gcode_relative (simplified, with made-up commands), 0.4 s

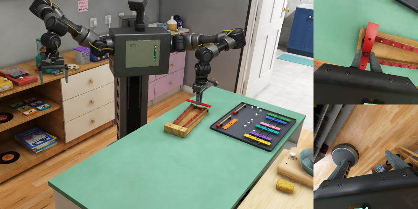R 350 -528 1026, 0 0 -100, 0 -100 0, 110. L 395 279 852, 0 0 -100, 68 -73 0, 24. Base. Camera 1994 -529 1688, -85 29 -44, 30 95 5

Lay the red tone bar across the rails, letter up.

T2 G91 G1 X0.3 Y0.2 Z-2.4 A0.0 B0.0 C0.0 S0.3
